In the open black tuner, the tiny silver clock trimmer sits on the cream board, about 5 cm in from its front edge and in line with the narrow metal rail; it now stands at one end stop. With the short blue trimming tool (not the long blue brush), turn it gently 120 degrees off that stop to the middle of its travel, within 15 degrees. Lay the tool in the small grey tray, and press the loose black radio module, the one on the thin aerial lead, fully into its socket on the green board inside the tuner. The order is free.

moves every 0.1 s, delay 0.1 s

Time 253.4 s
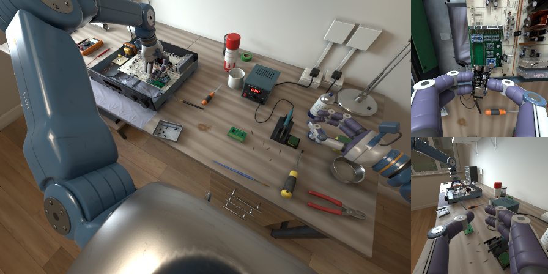C559 R570589318444517581582500557019t500482645i512517647m488518647e594510224 L444622407501600505556496582022t500521629i512483630m488482630e424530329

L495517498498493501500
L497511496499495500500
L497505495
hold
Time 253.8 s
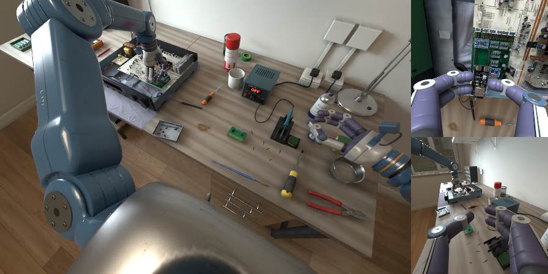C559 R570589318444517581582500557019t500482645i512517647m488518647e594510224 L442630408500600500547500588022t500521629i512483630m488482630e427535333

L497499496
hold
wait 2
L492501499
L488505501
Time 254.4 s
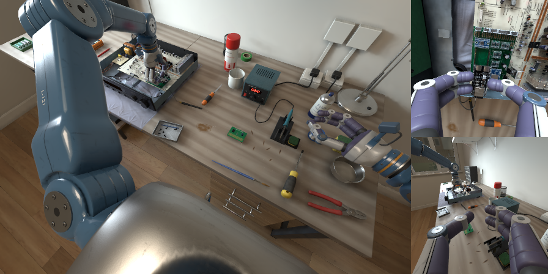C559 R570589318444517581582500557019t500482645i512517647m488518647e594510224 L442630408501600500547500588022t500521629i512483630m488482630e427535333

L486509502
L488509501
L491507499
L495505497
